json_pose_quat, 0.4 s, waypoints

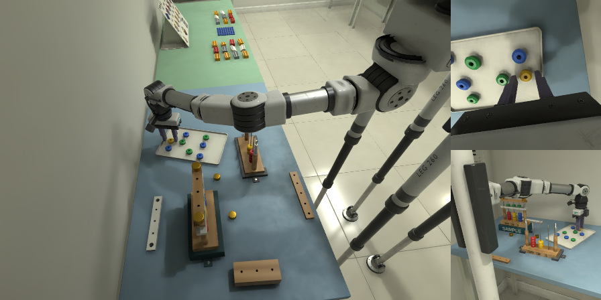R 872 -227 827, 0 -2 -100, 97 -25 0, 36. Base. Camera 706 490 1521, -5 -66 -75, -99 12 -4
{"arm": {"position": [0.872, -0.227, 0.827], "rotation": [0.007, 0.792, 0.611, -0.006], "gripper": 0.036}, "base": [0.000, 0.000, 0.000]}

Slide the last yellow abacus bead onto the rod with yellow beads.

{"arm": {"position": [0.872, -0.227, 0.822], "rotation": [0.007, 0.792, 0.611, -0.005], "gripper": 0.021}}
